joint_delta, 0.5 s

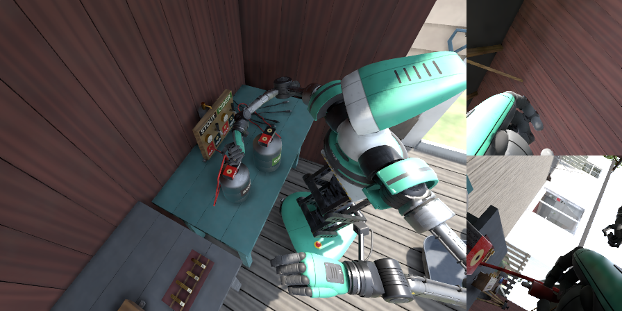R joints 42 67 -36 116 118 -31 -127, 538 -139 1112, 91 36 -22, -37 93 -3, 2, tips 17 34 106, 18 58 108, 7 45 62, -10 43 56, -22 42 50. L joints 99 99 -66 119 93 -23 10, 497 336 1339, 78 -27 -57, -53 19 -82, 14, tips 17 -27 106, 17 -68 107, 7 -44 74, -10 -40 66, -22 -39 59. Torso joints 286. Base. Camera 552 411 1898, -6 -58 -81, -96 26 -11

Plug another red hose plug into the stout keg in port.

R423480531485545512418498t503521487i506476482m500500500r500500500l500500500 L500500500500499500501499t500501500i500500500m500500500r500500500l501500499
